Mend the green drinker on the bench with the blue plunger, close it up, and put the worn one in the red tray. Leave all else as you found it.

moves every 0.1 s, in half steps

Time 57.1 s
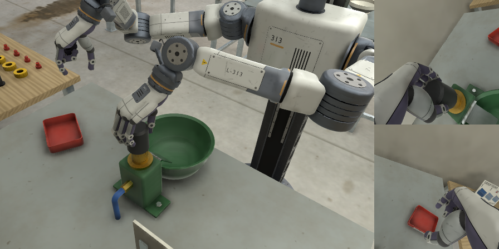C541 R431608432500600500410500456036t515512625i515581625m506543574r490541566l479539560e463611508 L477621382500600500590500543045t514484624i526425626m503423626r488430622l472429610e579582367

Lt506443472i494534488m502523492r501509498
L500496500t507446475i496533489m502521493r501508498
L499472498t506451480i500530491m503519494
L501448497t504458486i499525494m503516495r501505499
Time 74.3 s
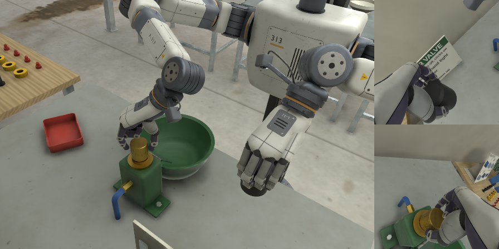C541 R477632382500600499400500510029t515516624i515577625m506543574r490541565l478540559e474569457 L540609345500600500572500570047t515486624i521424626m504424625r488431622l472430610e639576346

R502502499502614499500i500495500e559482418
R502498499502550499500t500501500i500497500
R500498500502460499500t501517496i502484496m500500499r500500498l500500499
R499500503499402498500t503535488i505465487m500500497r500500497l501500497
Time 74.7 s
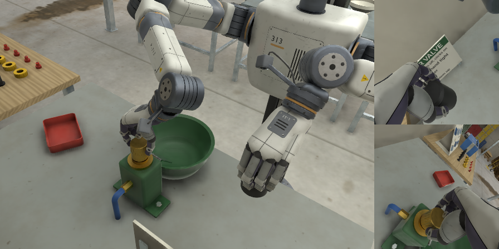C541 R478632382500600500413500549025t515519625i515575626m506543574r490540566l479539559e480566449 L540609345500600500572500569047t515486624i521424626m504424625r488431622l472430610e639577346

R501500504499384498500t505546479i507455478e456486586
R501498502500384500500t504544481i505459481m500500497r500500497l501501497
R500498500500384500500t504544481i503459481m500500497r500500497l501501497e457506600
R498498501498384501500t503540484i504461484m500500497r500500497
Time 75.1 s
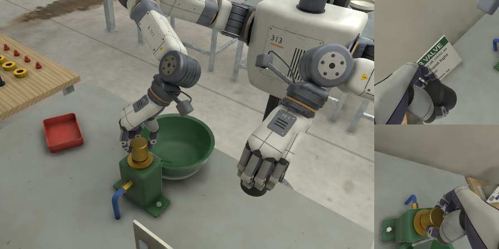C541 R478632382500600501408501460021t516522624i517572625m506543570r490540562l479540556e471565468 L540609345500600500572500569047t515486624i521424626m504424625r488431622l472430610e639577346

R496500501497384499500t502533488i503468488m500500497r500500497l500500498e465528598
R496500501498392501500t501526493i502475493m500500497r500500497l500500498
R496500501498406501500t500517496i503483496m500500497l500500498
R496500501500412500500t497511497i502489498m500500497r500501497l500501498
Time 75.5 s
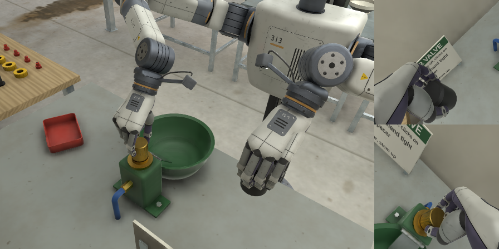C541 R478632382500600501462500408022t518521624i514572625m506543566r491540559l479540553e464571484 L540609345500600500572500569047t515486624i521424626m504424625r488431622l472430610e639577346

R496500499499416498500t497508498i502492499m500500497
R496500499497420499500t496507499i501493499m500501498
R496498499497420499500t497513498i502487498r499502500l500501500e489556497
R496498499499416498500t498524494i503478494m500501501e489578480
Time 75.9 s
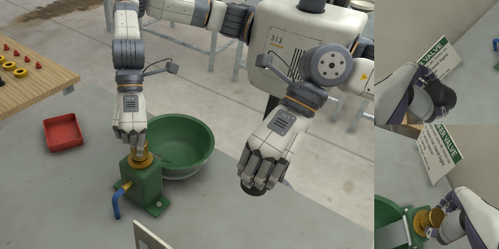C541 R478632382499600500519500402023t517520624i515573625m506544563r490541557l479541552e462580487 L540609345500600500572500569047t515486624i521424626m504424625r488431622l472430610e639576346

R496500499499408498500t500533489i505468489m500500501e495586458 Lt502475496
R496500499499402498500t500532490i504470490m500501500r500501499
R497500499499392498500t500530490l500500499
R499500498502386499500t503532489i499467488 Lt502474495m501511497r500503499
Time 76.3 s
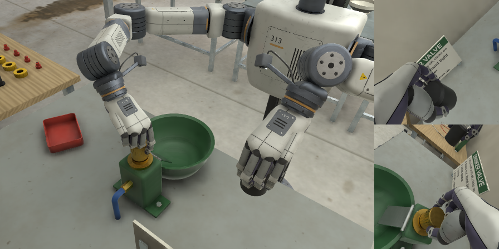C541 R478632382499600500578500438022t515522624i519573626m506545564r490543557l478541552e463593475 L540609345500600500572500569048t515487625i521425626m505424625r488431622l472430610e638577346

R499500496502384499500t503530490i501469489m500500499e538498385 Le502500499
R499500496501440497500t501515497i499485497
R500500500500530500500t501499500i496500500m500500501l500500501e489492531
R500500500500594500500t500498500i498503500m500500501 Lr500501500
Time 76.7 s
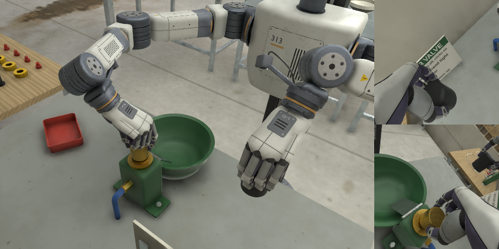C541 R478632382499600500595501470023t516521624i519573626m506545563r490543556l478541551e466592465 L540609345500600500572500569048t516487625i521425625m504424625r488433621l472430610e638577346

R498500501500614500500t500496500i500504500e473488604
R499502498499610498500i500503500
R501500497497600499500e491462575
R502498499497594499500t500497500m500500501r500499501
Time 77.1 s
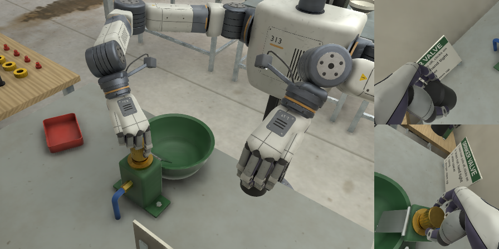C541 R478632382500600501548501412029t515517624i519577626m506545564r490543556l478541552e461588483 L540609345500600500572500569048t516487625i521425625m504424625r487433621l472430610e639577346

R501496502497590499500i498500500m500499505r500498504l501498503
R503500501497586499500i497500500m500500506r500499504l500499503
R501500497500586500500i497500500m500500506r500497504l501498506e508456498
R499500498500586500500m500499505r500499506
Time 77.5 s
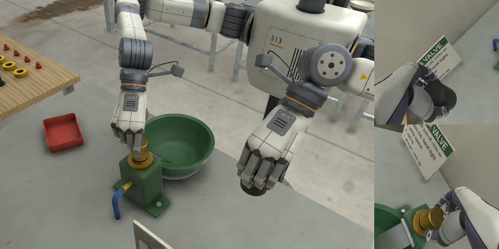C541 R478632382500600500487500401031t515515624i517577626m506545570r490541560l478540555e462580487 L540609345500600500572500569048t516487625i521425625m504424625r487433621l472430610e639577346

R499498498500586500500i499500499m500499504l501499504e512464465 Lt500474495r501500500
R500500500500596500500
R499500498500606500500e521468424
R499502498500614500500i499501500m500500501r500500501
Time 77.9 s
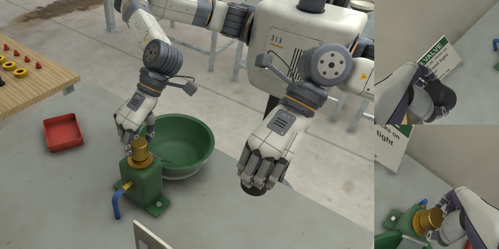C541 R478632382500600500428500431030t515515624i516577625m506544574r490540565l479539559e465573477 L540609345500600500572500569048t515487625i521425625m504424625r488432622l472430610e638577346

R499500498500618500500e538476397
R502500499502616499500
R502498499502616499500t500501500i500499500e546496401
R502502499502618499500t500505500i500495500e558480406
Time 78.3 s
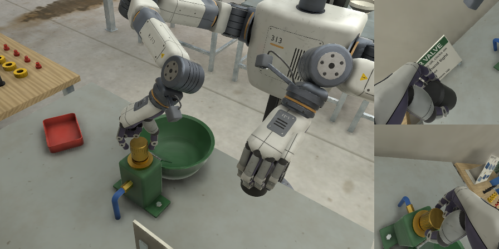C541 R478632382500600499400500508030t515515624i515578625m506544574r490540566l479539559e473570457 L540609345500600500572500569048t515487625i521425625m504424625r488432622l472430610e638577346

R502502499502616499500e566468413
R502498499502588499500t500505500i500495500
R502498499502542499500t501506499i501495499e522496472
Rt502529492i504471492m500500497r500501498l500501498
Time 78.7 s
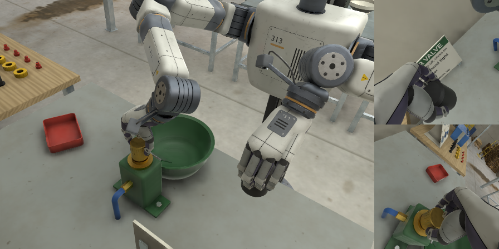C541 R478632382500600500422500563024t515520624i515574625m506544574r490540566l479539559e483566445 L540609345500600500572500569048t515487625i521425625m504424625r488432622l472430610e639577346

R501500502500500500500t505547479i507454478r500500497l501500497
Rt506552473i508450472m500500497
Rt506550476i508453475m500500497r500500497l501500498
R500500500500472500500t504542482i506458481m500500497r500500497l500500498
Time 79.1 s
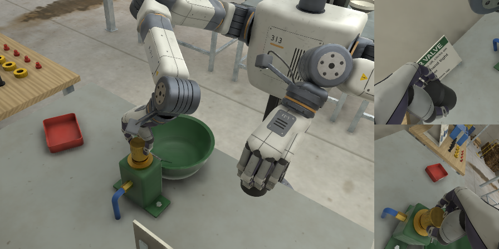C541 R478632382500600500422500563020t516523624i516573625m506544571r490540563l479539556e483566445 L540609345500600500572500569048t515487625i521425625m504424625r488432622l472430610e639577346

R497500503500426500500t503534487i505462486m500500497l500500498
R497498503500396500500t502528491i505467490m500500497r500500497l500500498e463476573
R497500503500384500500t501522494i504473494m500500497l500501498
R496500501500384500500t500517496i502480496m500500497r500501497l500501498e455494595
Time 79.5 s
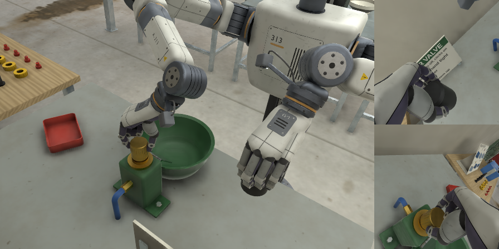C541 R478632382500600500400500504022t516522624i515572625m506544567r491540559l479540554e477563457 L540609345500600500572500569048t515487625i521425625m504424625r488432622l472430610e639577346

R498500501500384500500t500514497i502486497m500500497l500501498
R498500501500384500500t499511498i501490498m500500497e458516602
R499502503499382498500t499508499i502493499m500501498r499501499l500501499
R499500503497390499500i501493499e470532588
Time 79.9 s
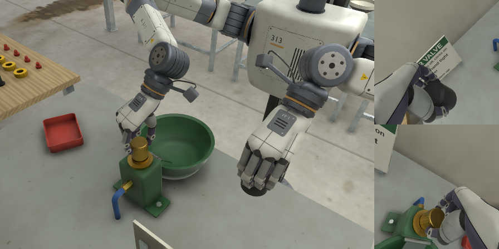C541 R478632382500600501423501436023t516520624i515572625m507544564r491541557l479541552e467566477 L540609345500600500572500569048t515487625i521425625m504424625r488432622l472430610e639577346

R498500501498402501500t499514497i502488498r499502499
R498502501498410501500t499520495i502482495
R498502501497416499500t499521495i502480495
R496500499499418498500t500522495i503479495
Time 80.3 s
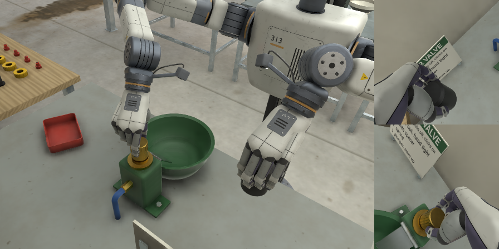C541 R478632382500600500489500401023t516521624i515572625m506545563r490542557l478541551e464573487 L540609345500600500572500569048t515487625i521425625m504424625r488432622l472430610e639577346

R496500499500418500500t500523494i503478494r500501499e487558498
R497500499500414500500e487580481
R496500499499410498500t499522495i502480495
R496502499499402498500t499520495
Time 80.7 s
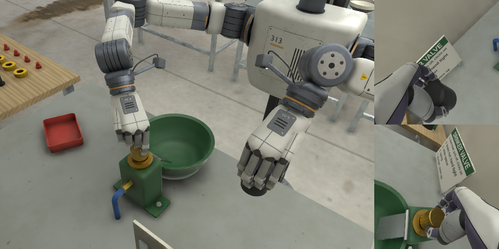C541 R478632382499600501548501412022t517521624i515572625m506545563r490543556l478541551e462586483 L540609345500600500572500569048t515487625i521425625m504424625r488432622l472430610e639577346

R497502499499394498500i503481495
R497502499499386498500t498518496i502482496
R497502497499382498500t498517496i502483496e536508383
R499500496499432498500t499508499i501491499
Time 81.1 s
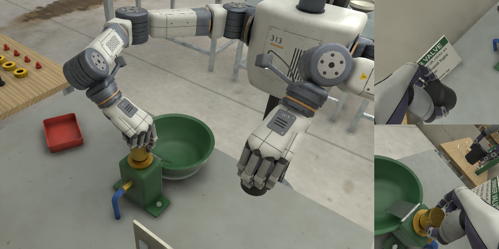C541 R478632382500600500593500463022t517521624i515573625m506545563r490543556l478541551e466591464 L540609345500600500572500569048t515487625i521425625m504424625r488432622l472430610e638577346

R499500496500522500500t500499500i500499500
R497502499501588502500t499498500i500502500
R497502503500612500500t500497500i500504500e472484602
R499500503499612498500t501496500i500504500
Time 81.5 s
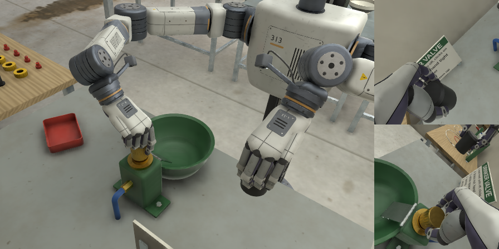C541 R477632382499600501577501436027t516519625i515576626m506545563r490543556l478541551e463589475 L540609345500600500572500569048t515487625i521425625m504424625r488432622l472430610e639577346

R502498499497602499500t500497500e491462575
R504498499497592499500
R502498499497586499500t499499500m500499505r500498503l500499502
R500500500500584500500m500498507r500499503l501498505e506458517
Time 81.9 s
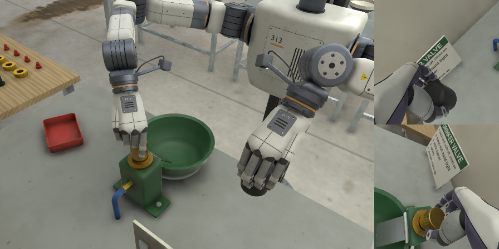C541 R478632382500600500527500404031t517516625i515578626m506545563r490543556l478541551e462582487 L540609345500600500572500569048t515487625i521425625m504424625r488432622l472430610e639577346

R500500500500584500500t499500500m500498508r500498506l500499504
R502498499500586500500t499500500m500500506r500499504e513452481
R499500498500588500500m500501504l500500502
R499498498500596500500r500500502e519458448
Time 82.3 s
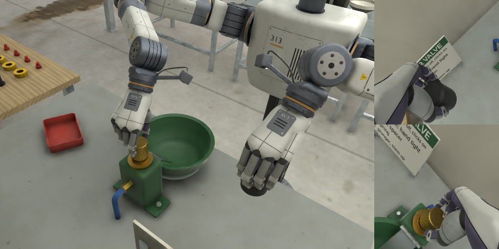C541 R478632382500600500467500406030t516515625i515578626m506543572r490541562l478540556e464573484 L540609345500600500572500569048t515487625i521425625m504424625r488432622l472430610e638577346

R499500498500606500500m500500502r500500502
R499500498500612500500r500500502l501500502
R499500498500618500500r500500502e537478400
R500500500500618500500r500500502
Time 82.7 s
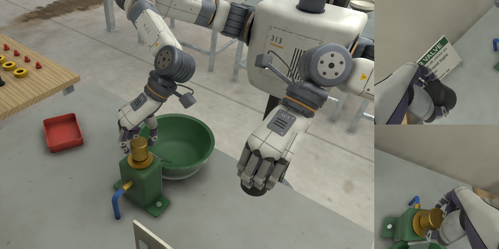C541 R478632382500600499411500454030t515515625i515578626m506543574r490541564l478539558e470567468 L540609345500600500572500569048t515487625i521425625m504424625r488432622l472430610e638577346

R502500499502618499500l500500501e547496399
R502502499502616499500t500505500i500495500
R502502499502616499500e552502414
R503502501502566499500t500505500i500495500
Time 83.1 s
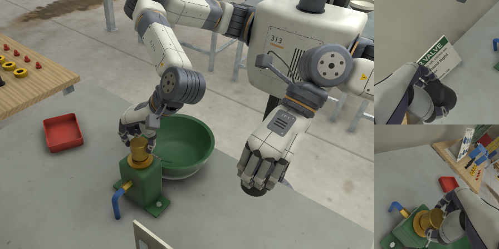C541 R478632382500600499411500545026t515518625i515575626m506543574r490541566l478539559e479567449 L540609345500600500572500569048t515487625i521425625m504424625r488432622l472430610e638577346

R502498499502478499500t500505499i500495499
R501500502502412499500t501522494i502478494m500500497r500500498l501500499
R499498504500388500500t502533489i504466488r500500497l501500497
R499498503500384500500t502535488i505466487m500500497e455494595
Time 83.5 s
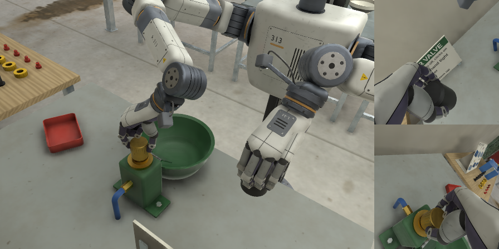C541 R478632382500600500400500506022t517521624i514572625m507543572r490541564l479539558e475565457 L540609345500600500572500569048t515487625i521425625m504424625r488432622l472430610e639577346

R501498502500382500500t500536487i506466487m500500497r500500497
R501498502499382498500t500535487m500500497r500500497l501500498e458516604
R498498501499384498500t502531490i500471490m500500497l500500498
R498498501498390501500t504527492i499474491m500500497r500500497l500500498e472530587
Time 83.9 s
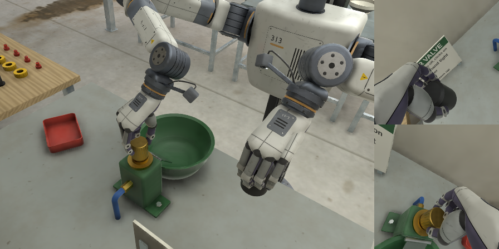C541 R478632382500600501422501437021t514521624i520572625m507543569r490541561l479540555e467568476 L540609345500600500572500569048t515487625i521425625m504424625r488432622l472430610e639577346

R498498501498400501500t504523494i499478494m500500497l500500498
R498498501499410498500t502517496i499484496m500500497r500501497l500501498
R496498501499416498500t500513497i500488497m500500497l500501498
R496498499497418499500t498509498i500491498r500501498
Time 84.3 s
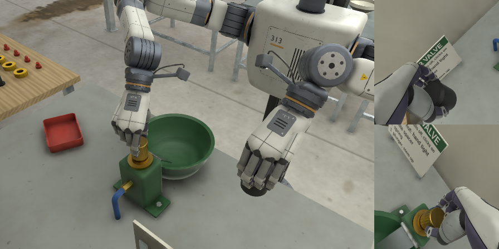C541 R478632382500600501487501401022t518521624i515573625m507543565r490541558l478540553e463575486 L540609345500600500572500569048t515487625i521425625m504424625r488432622l472430610e639577346

R497498499497418499500m500501498r500501498l500501499e489552499
R497498499499416498500t498514497i502486497e489576480
R496498499499412498500t498523494i503478494r499501499e494582462
R496500499499402498500t499529491i504472491m500501500
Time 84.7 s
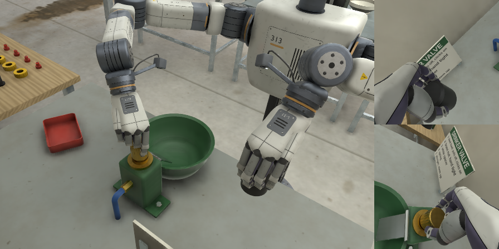C541 R478632382499600501547501411023t518521624i515572625m507544563r490542556l478541551e461588483 L540609345500600500572500569048t515487625i521425625m504424625r488432622l472430610e639577346

R496498499499394498500t499529491
R497498497499388498500t498529491i504470490r500501500
R497500497499384498500t498528492i505471491m500500499e535504388
R497498497499424498500t498516497i503484497
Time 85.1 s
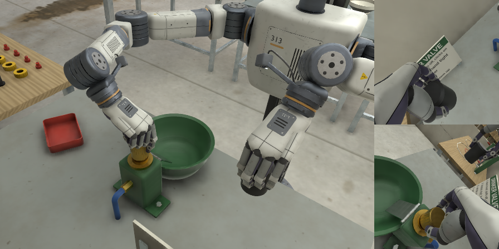C541 R478632382500600500592500461022t518522624i514572625m507545563r490543556l478541551e466593465 L540609345500600500572500569048t515487625i521425625m504424625r488432622l472430610e638576346

R499498496500514500500t500501500i501498500m500499500r500499500
R499500498500584500500t500498500i498502500m500500501e473496578
R498500501500612500500t500497500i498504500
R498500501499612498500t500497500i499503500e480478593
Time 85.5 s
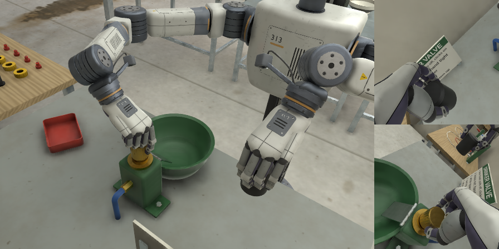C541 R478632382499600501579501438026t518519624i515576625m507545563r490542556l478541551e463592474 L540609345500600500572500569048t515487625i521425625m504424625r488432622l472430610e639576346

R501498497497604499500e489464575
R502498499497598499500i500501500
R503498501497590499500t499499500m500499504r500499502l500499501
R501500502499588498500t498499500m500500506r500499506l501498506e504460518
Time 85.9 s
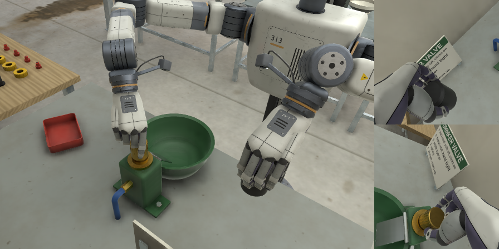C541 R478632382500600500519500402029t518517625i514577625m507545564r490542557l478541552e461585487 L540609345500600500572500569048t515487625i521425625m504424625r488432622l472430610e639577346

R499500498500586500500i501500500m500500506r500499506
R499500498500588500500t498499500m500500506r500499504l500499503e510456480 Lm501510498r499501500
R501500497500590500500m500499505r500500502l500500502
R500498500500596500500r500500502l500500502
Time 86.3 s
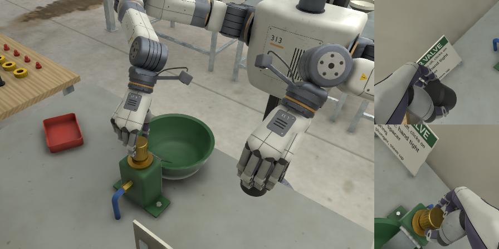C541 R478632382500600500458500409030t516516625i515577625m507544572r490540563l478539557e463576484 L540609345500600500572500569048t515487625i521425625m504424625r487432622l472430610e639577346

R500500500500606500500i500501500r500500502e522468426
R499500498500614500500r500500502l501500502
R499500498500616500500r500500502
R501500497502618499500e542488396
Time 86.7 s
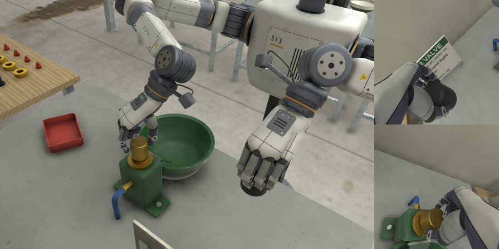C541 R478632382500600499406500466030t515516625i515578625m507543574r490540565l479539559e468571468 L540609345500600500572500569048t515487625i521425625m504424626r487432622l472430610e638577346

R502500499502618499500t500502500i500499500e547492399
R503502501502616499500t500505500i500495500e560474405
R503504501504616499500e568464413
R502498499502588499500t500505500i500495500e555472436
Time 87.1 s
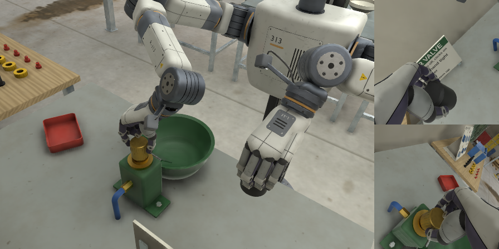C541 R478632382500600500412500548025t515518625i515574625m507543574r490540566l479539560e480566448 L540609345500600500572500569048t515487625i521425625m504424626r487432622l472430610e638577346

R502498499500542500500t500507499i500494499
Rt502526492i503473492m500500498r500500498l500500498
Rt504542482i506457481m500500497r500500497
Rt505543482m500500497l501500497
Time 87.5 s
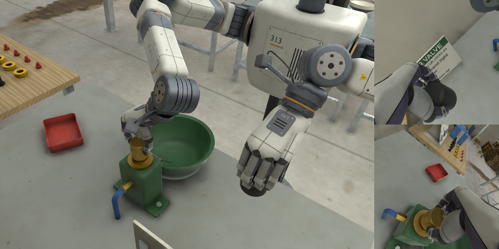C541 R478632382500600499422500563021t516521624i516572625m507544572r490540564l479539558e484565445 L540609345500600500572500569048t515487625i521425625m504424626r487432622l472430610e639577346

R503498501502470499500t504541484i506461483m500500497r500500497
R501498502502426499500t503537487i504464486m500500497r500500497l501501497e479478545
R499498503500396500500t501530491i503469490m500500497
R501498502500384500500t501523494i503477494m500500497r500500497l500500498
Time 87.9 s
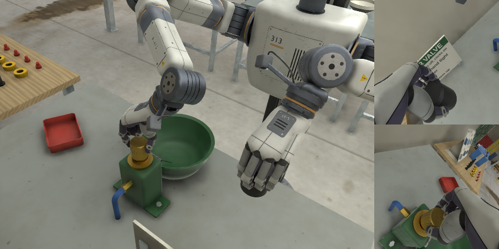C541 R478632382500600500403500525021t516522624i516572625m507544568r490540561l479540555e480562453 L540609345500600500572500569048t515487625i521425625m504424626r487432622l472430610e639577346

R499500503500382500500t500517496i502484496m500500497l500500498e453494595
R499500503500382500500t498513497i502488497m500500497r500501497l500500498
R499500503498384501500t498510498i501491498m500500497l500501498e456518603
R498500501497382499500t497508499i500493499r500501498l500501498
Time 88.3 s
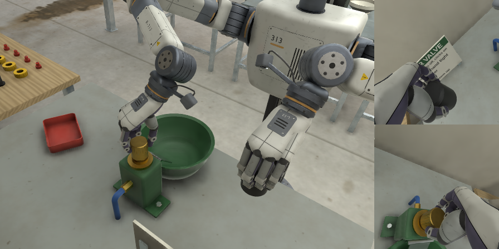C541 R478632382500600501417500445023t517520624i515572625m507544565r490541558l479540553e470563472 L540609345500600500572500569048t515487625i521425625m504424626r487432622l472430610e639577346

R498498501499388498500t498514498i502487498m500501499r500501499
R496498501498402501500t499522495i503479495r499502499e479530564
R496500501498410501500t499526493i503475493l500501500
R496500501498416501500t498523494i502478494m500501499
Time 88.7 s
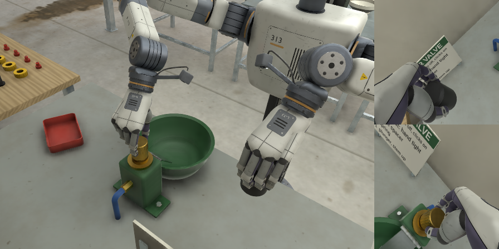C541 R478632382500600501468501405023t517521625i516572625m507544564r490542557l478541551e465569485 L540609345500600500572500569048t515487625i521425625m504424626r487432622l472430610e639576346

R496500499497420499500t498520495i502481495l500501500
R496500499497418499500t498517496i502484496r500500499l500500499e484572501
R496500499498414501500t498515497i502486497e485592480
R495500497498410501500t497514497i501487497e492592463
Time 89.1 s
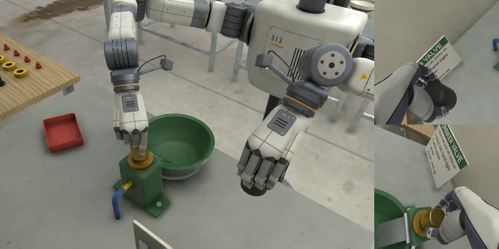C541 R478631382499600501533501406023t517521625i515572625m507545563r490543556l478542551e462583485 L540609345500600500572500569048t515487625i521425625m504424626r487432622l472430610e639577346

R495500497499402498500
R495500497499392498500
R495500497499386498500
R495500497500382500500t497516496i502484496e537504387
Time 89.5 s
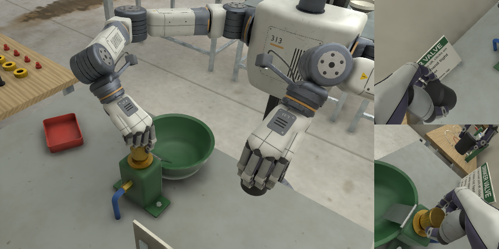C541 R478631383500600500588500453023t517521625i515573625m507545563r490543556l478542551e464593470 L540609345500600500572500569048t515487625i521425625m504424626r487432622l472430610e638577346

R497500497500432500500t498508499i501492499
R499500496500522500500t500499500i500499500e493488517
R497500497498588501500t500497500i500502500
R496500501498612501500t500496500i500504500
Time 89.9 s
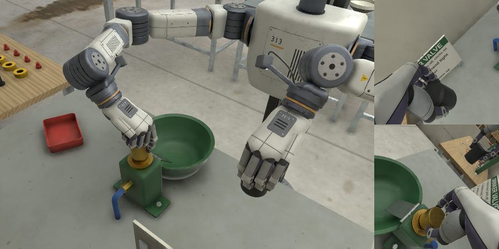C541 R478631382499600501588501453026t516519625i515574625m507545563r490543556l478542551e464591470 L540609345500600500572500569048t515487625i521425625m504424626r487432622l472430610e638577346

R498500501497610499500t501496500i500504500e480482593
R502498499497604499500t500497500e489462577
R502498499497594499500i500501500m500500501r500500501l500500501
R502500499497590499500t499500500m500499505r500500503l501499504
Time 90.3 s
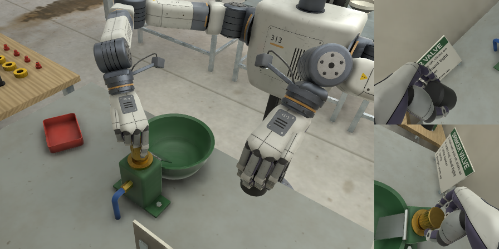C541 R478631382500600500533501406031t517515625i515578625m507545563r490543556l478542551e461585485 L540609345500600500572500569048t515487625i521425625m504424626r487432622l472430610e639576346

R500500500499588498500m500498507r500499504l500499503e505460515
R500500500500586500500t499500500m500498508r500498507l501498505e509454495
R500498500500586500500t499500500m500500506r500499504l500500503e511454482
R502498499500586500500m500500504r500501503l500500503
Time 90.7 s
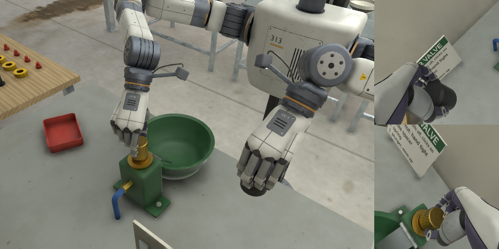C541 R478632382500600500480500402030t516515625i515578625m507543571r490541562l478540555e463576486 L540609345500600500572500569048t515487625i521425625m504424626r487432622l472430610e639577346

R499500498500594500500r500500502l500500502
R499502498500606500500r500500502e522470426
R499500498500614500500m500500501l501500501
R501498497500618500500r500499501l501500501e539474399
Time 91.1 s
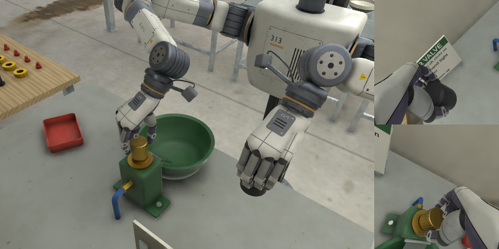C541 R478631382500600499415500448030t516515625i515578625m507543574r490541564l478540558e467570472 L540609345500600500572500569048t515487625i521425625m504424626r487432622l472430610e638577346

R502500499502616499500r500499501
R500500500503616501500t500502500i500499500r500499501l501499501
R503504501502616499500t500505500i500495500l500499501e554488407
R502502499502614499500e561478415
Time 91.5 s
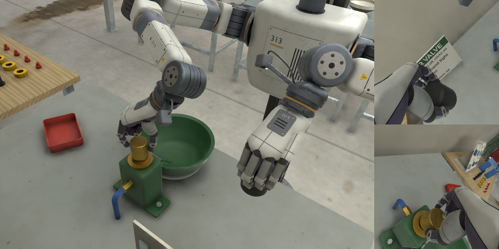C541 R478632382500600499404500528028t516517625i515576625m507543574r490540566l479539559e477568453 L540609345500600500572500569048t515487625i521425625m504424626r487432622l472430610e638577346

R502498499502558499500t499505500i499495500
R502498499502470499500t500507499i500494499
R499500503499406498500t502526492i503474492m500500497r500500498l501501498
R499500503499386498500t504542483i507458482r500500497e458486583
